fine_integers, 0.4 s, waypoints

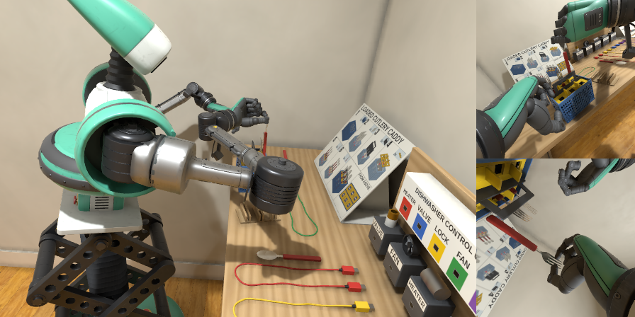R 485 36 268, 96 -27 8, 27 96 3, 5, tips 18 32 106, 19 61 108, 6 45 63, -10 43 56, -22 42 51. L 413 202 139, 7 -49 -87, -73 57 -38, 19, tips 16 -23 107, 17 -71 108, 6 -43 74, -10 -41 66, -21 -40 59. Base. Camera 19 -833 583, 35 83 -43, 93 -36 7
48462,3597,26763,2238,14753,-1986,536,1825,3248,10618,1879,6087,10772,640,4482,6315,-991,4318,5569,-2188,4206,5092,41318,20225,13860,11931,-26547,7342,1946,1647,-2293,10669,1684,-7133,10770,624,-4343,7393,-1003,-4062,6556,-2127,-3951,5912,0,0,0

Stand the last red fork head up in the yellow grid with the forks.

48136,3725,25248,2240,14749,-1989,0,1825,3848,10318,1879,5487,10471,640,4439,6318,-1021,4259,5587,-2151,4210,5105,41340,20253,13850,11932,-26548,7340,1969,1646,-2254,10644,1682,-7139,10765,625,-4344,7403,-1007,-4062,6509,-2094,-3956,5923,5,5,1
